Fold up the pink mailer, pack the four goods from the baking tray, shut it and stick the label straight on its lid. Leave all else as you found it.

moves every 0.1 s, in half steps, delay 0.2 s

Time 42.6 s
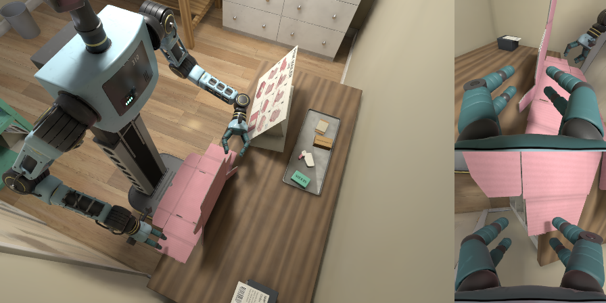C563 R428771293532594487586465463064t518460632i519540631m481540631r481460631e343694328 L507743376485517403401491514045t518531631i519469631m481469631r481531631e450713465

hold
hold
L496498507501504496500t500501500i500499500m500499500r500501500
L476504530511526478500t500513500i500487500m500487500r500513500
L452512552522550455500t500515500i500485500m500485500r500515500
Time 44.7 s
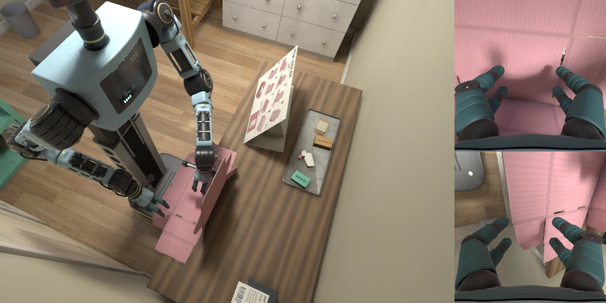C563 R428773324542588481581453464064t518460632i519540631m481540631r481460631e341688358 L474769352491599496533507594075t518546631i519454631m481454631r481546631e471702426

R547508504 L504536501
R525498495i500499500m500499500r500501500 L499530502
R504478499503498499500t500504500i500493500m500493500r500507500 L497524501
R496458501505498497500t500512499i500482498m500482498r500518498
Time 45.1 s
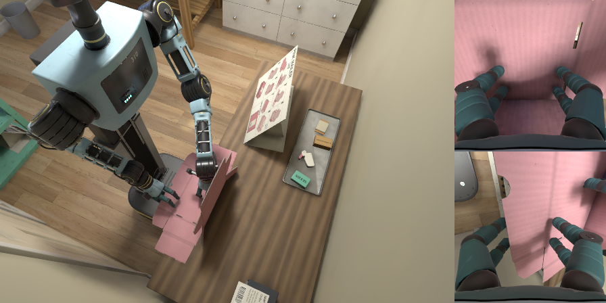C563 R438779336548585478578447466064t518460632i519540631m481540631r481460631e349692367 L479777347500600500541500591075t518546631i519454631m481455631r481546631e469699419

R503440497511496504500t500522496i500467492m500467492r500533492 L499524504t501499500m500498500
R516432490518494510500t500524494i500465488m500465488r500536488 Lm500497500
R535430482524492518500t500510497i500484495m500484495r500519494 Li500498500
R550436474529492522500t500508498i500493498m500493498r500512496 Li500497501m500496501
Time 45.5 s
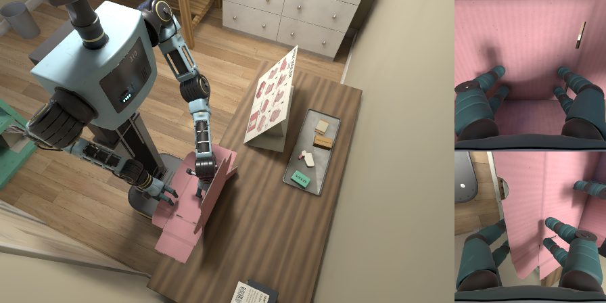C563 R437774336548585481578448465037t519471631i519524629m481524629r481472631e347691365 L479777347500600500541500591075t518547631i519455631m481456631r481547631e469699418

R562446469532492525500t500497502i500507504m500507504r500498501 Lt501498501
R569460467532492527500t500495502i500509504m500509504r500496502 Lm500495501r500498501
R574476464532492525500t500493501i500510503m500510503r500494501
R574492464530492520500t500494501i500509502m500509502r500496500
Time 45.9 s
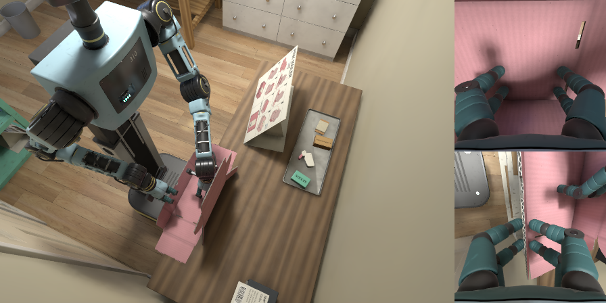C563 R443765333540592495584461462007t519483628i519507624m481506624r481484628e350697356 L479777347500600499541500591075t518547631i519455631m481456631r481547631e469699419

R571508466522496515500t500497500 Lm500495500
R564520470515498513500 Li500497500m500494500
R551528476r500505499 Lr500498500
R539532481t500501500r500506499 Lt501498500
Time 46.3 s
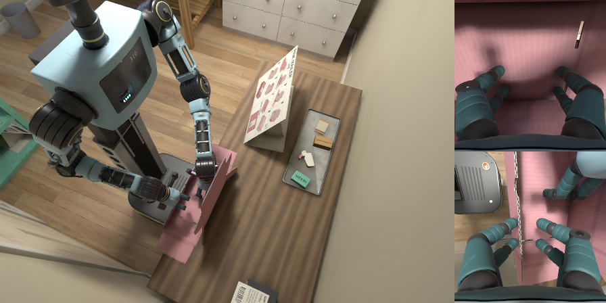C563 R453763328529595511589478460027t519474630i519517627m481517628r481472630e366708346 L479777347500600500541500591075t519546631i519455631m481456631r481546631e469699419

R525530487r500507498 Li500496500m500494500
R516528490r500508498 Lm500494500
R511526493 Li500497501m500494500
R511526493r500510499 Lt501499501m500494500
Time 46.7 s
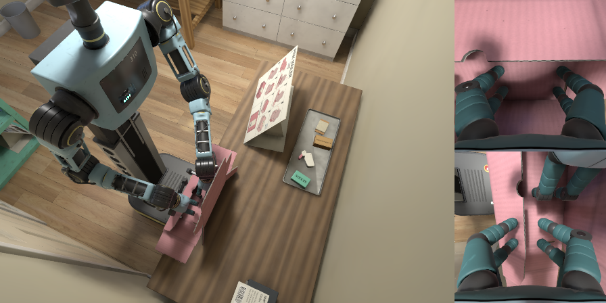C563 R460767326525596515590483460028t519475630i519519628m481518628r481472630e374711342 L480777347500600500541500591075t519546631i519454631m481455631r481546631e469699419

R511524493
Rr500510501 Lm500498500
R509520492501498496500 Lm500503500r500499501
Rr500511502 Lm500504500
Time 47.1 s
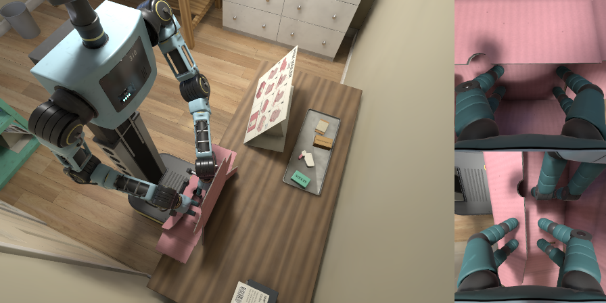C563 R460768326523596514590484459028t519475630i519519628m481518628r481473627e376711342 L480777347500600500541500591075t519546631i519454631m481450631r481546631e469699418

R509520492r500512502 Lm500504500
Rr500512502 Lt501499501
Rr500513502
Lr500499500
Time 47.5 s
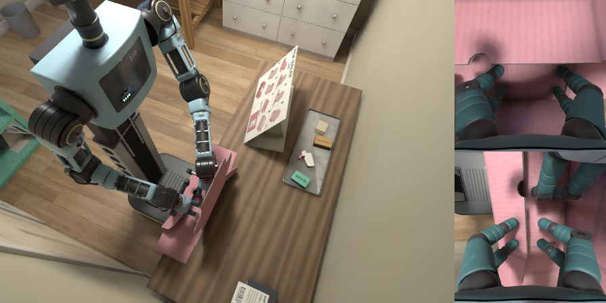C563 R460768326522596514590485459028t519475630i519519628m481518628r481473628e376711341 L480777347500600500541500591075t519546631i519454631m481453631r481546631e469698418

Lr500499500
Rr500513500 Lt501500500i500497500r500499500
Lr500500499
Lr500500499
Lr500500501
Rr500513499 Lr500500501
hold
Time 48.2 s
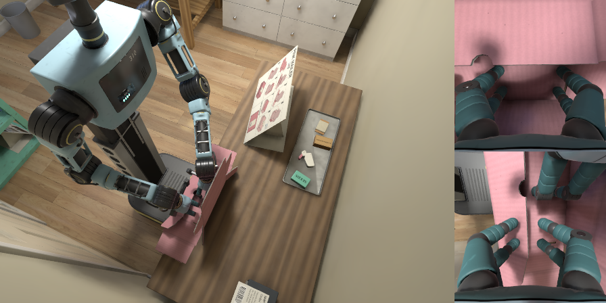C563 R460768326522596514590485459028t519475630i519519628m481518628r481475630e377712341 L479777347500600500541500591075t519546631i519454631m481454631r481546631e469698418

Rr500514499 Lt500500501
hold
hold
Lm500501500
Rr500514498 Lr500501500
hold
Rr500515498 Lt501500500r500501499
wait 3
Lr500499500
Rr500515498
hold
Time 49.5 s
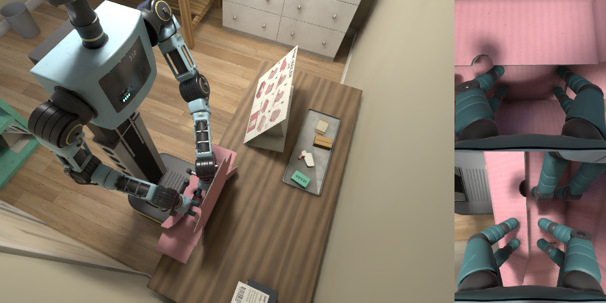C563 R460768326522596514590486459028t519475630i519519628m481518628r481476629e376711341 L479777347500600500541500591076t519546631i519454631m481454631r481546631e469698418

hold
Li500496501
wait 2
Lt500499500
Rr500516498
hold
Lm500499500
Lm500499500r500500501
Lt501500501
Rr500516497
hold
Li500496500
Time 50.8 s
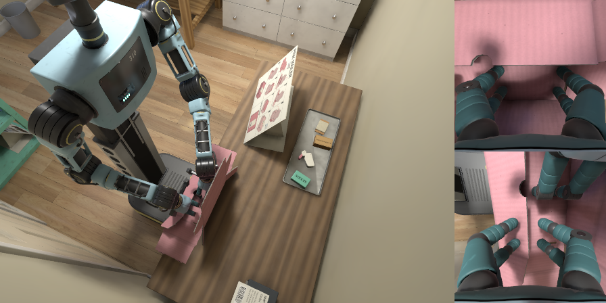C563 R460768326522596514590485459028t519475630i519519628m481518628r481476629e376711341 L479777347500600499541501591076t518546631i519454631m481454631r481546631e469699418

hold
hold
hold
hold
Lm500501500
Rr500516498 Lr500501500
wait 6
Rr500517498
hold
hold
hold
Rr500517497
hold
R508516494
R499496497
R484474505t500498501i500506503m500506503r500507501
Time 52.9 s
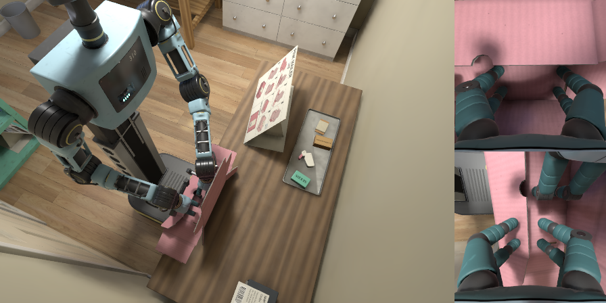C563 R460768326522596514590486459028t519475630i519519628m481518628r481476629e376711341 L479777347500600500541500591076t519546631i519454631m481454631r481546631e469698418

R459462517497498495500t500501501i500501502m500501502r500505500
R434458530494500498500t500507499i500492499m500492499r500508497e424472535 Li500495500
R412452542492500506500t500505499i500494499m500494499r500503498e416464541
R407446544493500510500t500504499i500494499m500494499r500503499 Lr500499500
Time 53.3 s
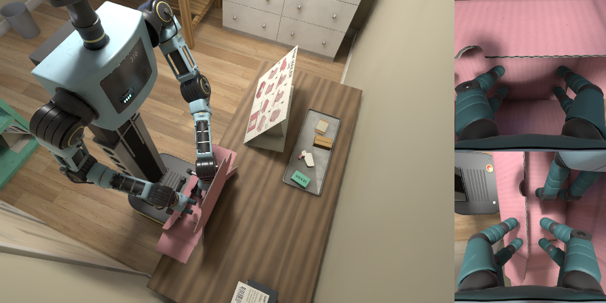C563 R456764327524596514590484460030t519475630i519521630m481521630r481480630e372711343 L479777347500600500541500591076t519547631i519455631m481455631r481547631e469699419

R431456533t500503500i500496500m500495500r500503500 Lt501498500
R461474517t500504500i500495500m500495500r500504500 Lm500499501
Rt500500502i500501503m500501503r500499503 Lt500498500i500494500
Rt500508502i500501503m500501503r500500503 L499524504500498500500r500499501
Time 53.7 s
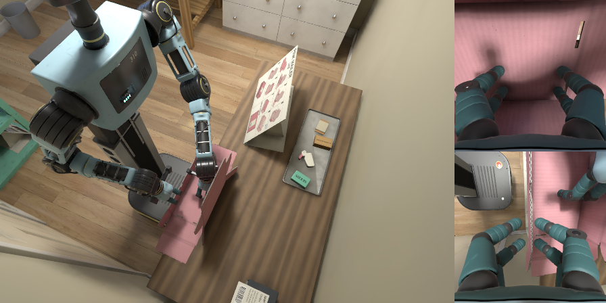C563 R443757333520597510591485460016t519481629i519513628m481513629r481485629e360705349 L479777347500600500541500591076t519547631i519454631m481454631r481547631e469699418

Ri500500502m500499502r500501502
Rt500505500i500497500r500504500
Rt500504498i500493498m500493498r500507498 Lt500498501
Rt500512494i500481491m500481491r500519491
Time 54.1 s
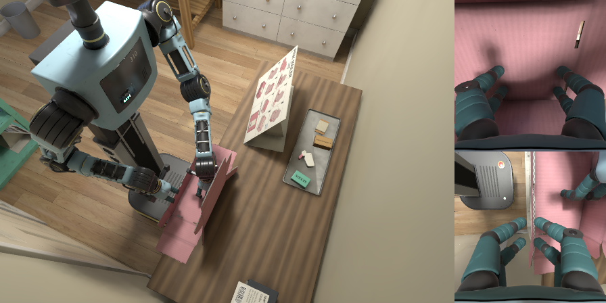C563 R442756334520598510591486460009t518488631i519513631m481512631r481485631e358704349 L479777347500600499541500591076t519546631i519454631m481454631r481546631e469699419

R503504497t500503499i500496499m500496498r500504499
Rt500506498i500492497m500491496r500508497 Li500494501
Rt500496502i500505502m500505502r500497502
Ri500505502m500505502r500497502
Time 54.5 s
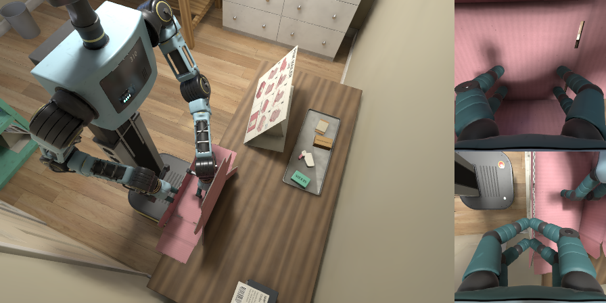C563 R442756334520598510591486460000t519493629i519506629m481506629r481492629e358704349 L479777347501600500541500591076t519546631i519454631m481454631r481546631e469699419

Lr500499500
hold
hold
R501502496 Li500495500
R497504495500492500500e498498499 Lr500498501
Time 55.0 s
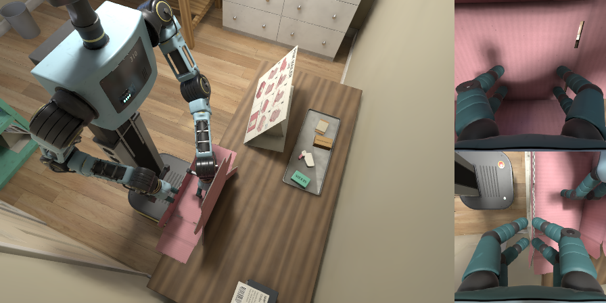C563 R442756334520598510591486460005t518489631i519510631m481510631r481490631e358704349 L479777347500600500541500591076t519546631i519454632m481454631r481546631e469699419

R489510488500478500500e494496494
R478516483501460498500e487494488
R468520475501442496500e481490480
R458522466502426492500e475488473 Lt499498501m500499500
R452520458502412486500e472484470 Li500495499r500498500
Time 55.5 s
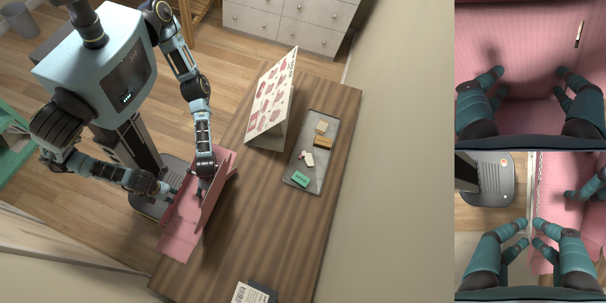C563 R440757333519597512594486469005t518489631i519511631m481510631r481490631e357703348 L479777347500600500541500591076t519546631i519454631m481454631r481546631e469699419

R448516451502404480500e468480467
R448510444500400473500e467478465
R451502441497400468500e466476462
R456494438495402463500e468476461 Li500502500m500499500
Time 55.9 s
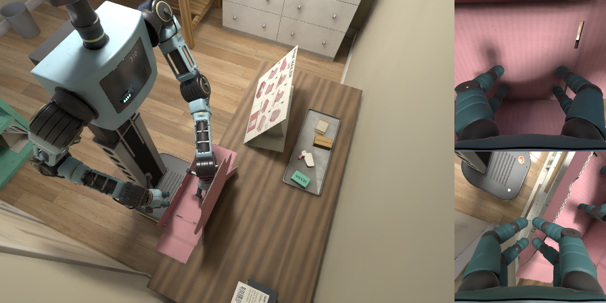C563 R432760327518596521597479512005t518489631i519511631m481510631r481490631e353701344 L479777347500600500541500591077t519546631i519453631m481454631r481546631e469699419

R463486438493408462500e471474464 Lt500497500i500506501m500504500r500495500
R470482442491418462500e477476468 Lt500493500i500512501m500509500r500490500
R478480449490432464500e479478473 Li500512501m500510501
R485482460490448470500e483484480 Lt500493500i500511501m500508501r500491500
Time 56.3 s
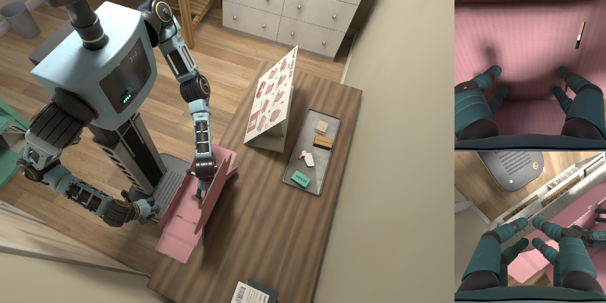C563 R425760318522592531571463560005t518489631i519511631m481510631r481490631e347697338 L479777347501600500541499591081t518547631i519450631m481455630r481546631e469699418

R492486472492464479500 L500524506t500495501i500508501m500504501r500495501
R496492484 Li500506501m500502501r500497501
Lt500497501r500498501
Li500505500m500501500
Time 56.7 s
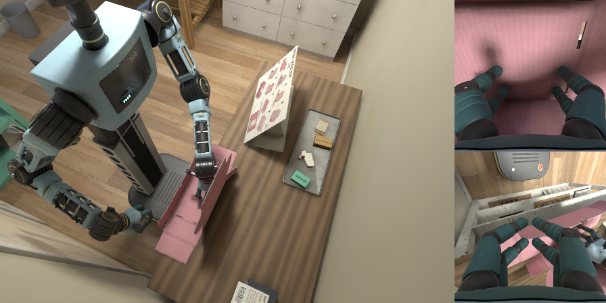C563 R421757311528589535540456580005t518489631i519511631m481510631r481490631e344694334 L479777346501600500541500591079t518547631i519452631m481456631r481544631e469699418

Lt500497500i500504500m500500501r500499500
R504500501500500500500
Lt500498500i500503501m500499501
R504512501 Lr500500501
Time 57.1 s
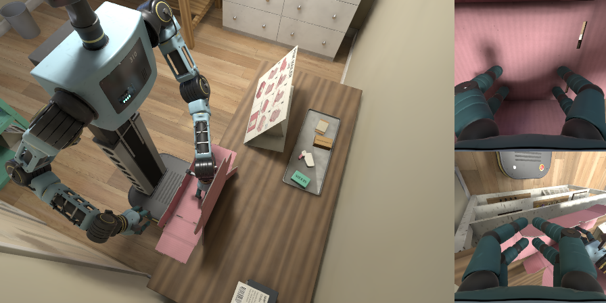C563 R421756310529589535536456582005t518489631i519511631m481510631r481490631e344694334 L479777346501600500541500591079t518547631i519452630m481456630r481545631e469699418

R502544501
R502578501
R500602500
R507600498e533528502
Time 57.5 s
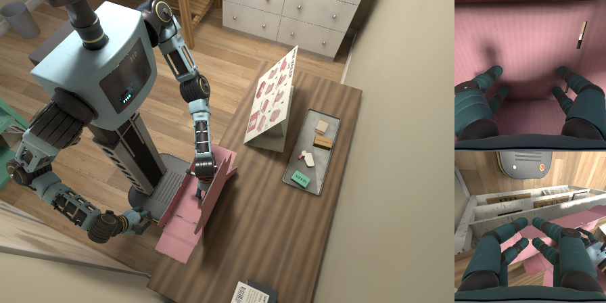C563 R421760310529589535536456582005t518489631i519511631m481510631r481490631e344694334 L479777346501600499541500591079t518547630i519452631m481456631r481545631e469699419

R530570490
R555536484
R572512476
R584504474
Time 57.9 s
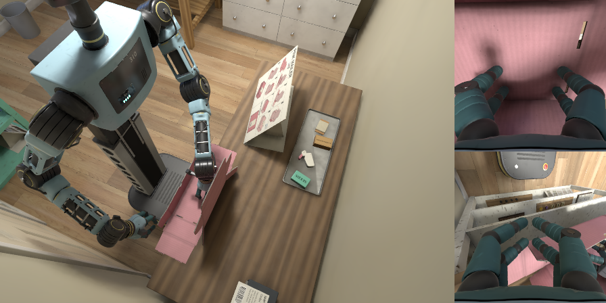C563 R423774309529589536536455582005t518489631i519511631m481510631r481490631e349698333 L479777346501600499541500591079t518547631i519452631m481456631r481545631e469699419

R594500475
R606500483
R612498495499500502500e586534472
R610498515499498504500e584530484
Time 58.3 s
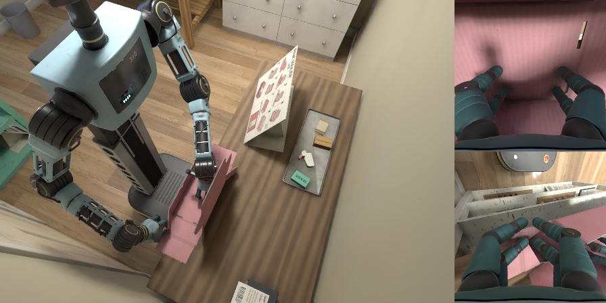C563 R436775305529589535536456582005t518489631i519511631m481510631r481490631e358703328 L479777346501600499541500591079t518547631i519452631m481456631r481545631e469699419

R591498543493498508500e566524502
R569498567488498513500m500501501e545518516
R542498586483498516500e524514530
R522500591482498517500
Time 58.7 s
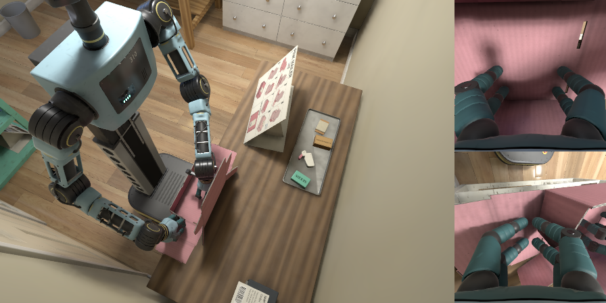C563 R452775308526590534536458583005t518489631i519510631m481510631r481490631e371708324 L479777346501600499541500591079t518547631i519452631m481456631r481545631e469699419

R503500585483498514500
R491500570486498510500
R490500545m500499499
Ri500501501
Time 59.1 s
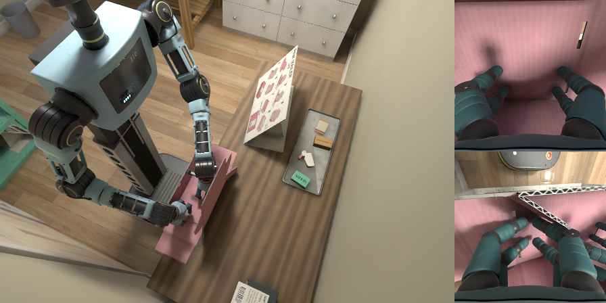C563 R455774322518595526538470587005t518489631i519510631m481511632r481490631e374710329 L479777346501600499541500591079t518547631i519452631m481456631r481545631e469699419

hold
hold
R502500501
hold
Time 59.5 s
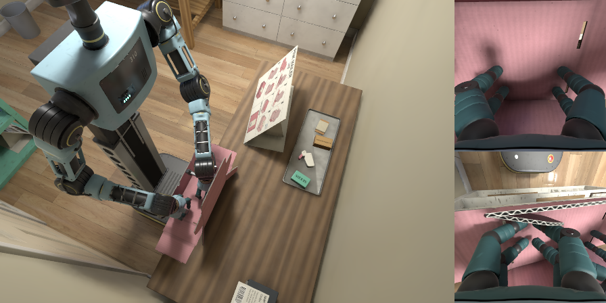C563 R454774326516596523538473588005t518489631i519510631m481510631r481490631e372710331 L479777346501600499541500591079t518547631i519452631m481456631r481545631e469699419

hold
R502502488503500499500
R503502455508502494500
R498504418516502488500
R485504386520504481500e493490456
